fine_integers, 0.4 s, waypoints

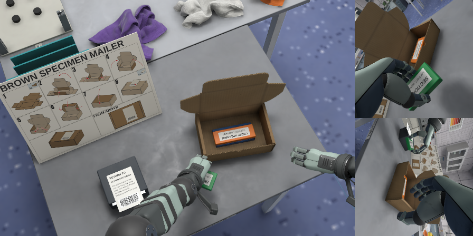R 460 -190 137, 46 3 -89, 37 90 22, 46, tips 13 10 105, 18 68 105, 3 69 105, -10 69 102. L 490 100 110, 1 -2 -100, -80 60 -2, 46, tips 12 -10 104, 18 -68 105, 3 -68 105, -10 -68 102. Base. Camera 179 221 1287, 39 -8 -92, -23 -97 -2
46011,-18986,13688,5842,26096,1829,4584,1267,998,10464,1804,6833,10546,325,6851,10549,-1042,6869,10169,48956,9966,10963,-13945,28085,-322,4574,1222,-971,10444,1765,-6806,10517,341,-6803,10534,-1049,-6791,10247,0,0,0

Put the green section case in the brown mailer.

46010,-19017,13681,5839,26089,1834,4534,1285,1008,10494,1801,6854,10546,329,6858,10545,-1039,6888,10171,54787,3578,11121,-19858,24307,-119,3098,1278,-4270,9549,1731,-5004,10199,326,-5620,10272,-1066,-6169,10108,13,-9,0
